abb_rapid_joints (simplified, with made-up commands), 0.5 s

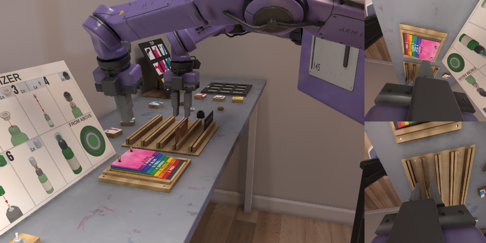R joints 98 64 76 118 -60 -98 19, 443 -242 966, 1 1 -100, 91 -42 0, 25. L joints 109 -3 52 47 -6 -88 125, 594 -35 1028, -13 -27 -96, 91 -42 0, 0. Torso joints 791. Base. Camera 553 752 1273, -11 -94 -32, -99 11 -1
T_ROB_R: MoveAbsJ [97.9,63.9,75.9,118.2,-60.4,-98.0,18.8], v10, fine, tool0;
T_ROB_R: g_MoveTo 24.7;
T_ROB_L: MoveAbsJ [108.9,-2.6,51.9,47.5,-5.7,-88.1,125.1], v10, fine, tool0;
T_ROB_L: g_MoveTo 0.0;
Set_torso [790.8];
Set_base [0.0,0.0,0.0];

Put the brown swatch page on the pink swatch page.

T_ROB_R: MoveAbsJ [96.6,63.5,75.3,117.8,-62.3,-96.5,18.3], v20, fine, tool0;
T_ROB_L: MoveAbsJ [108.9,-2.6,51.9,47.5,-5.7,-88.1,125.2], v10, fine, tool0;
